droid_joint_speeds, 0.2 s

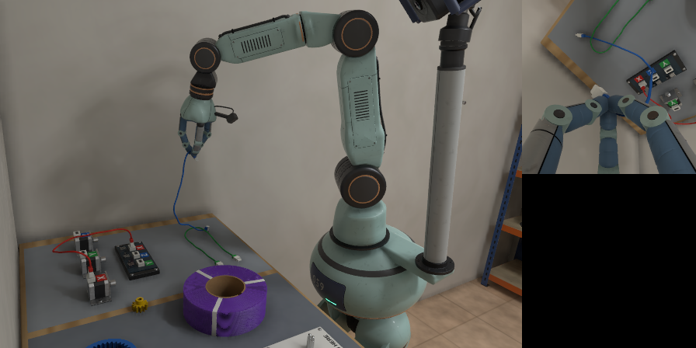R joints 31 -3 103 -5 64 -48, 339 -246 298, 3 -23 -97, 95 32 -4, 0, tips 0 -8 147, 7 2 148, -6 3 148. Torso joints 202. Base. Camera 717 724 552, -50 -82 -29, -86 51 6

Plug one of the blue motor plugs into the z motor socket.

[0.26, -0.10, -0.38, 0.42, 0.39, 0.41, 1.00, 0.000, 0.007, -0.002, -0.007, -0.006, -0.006, 0.005, -0.006, -0.006, 0.000, 0.000, 0.000, 0.00]
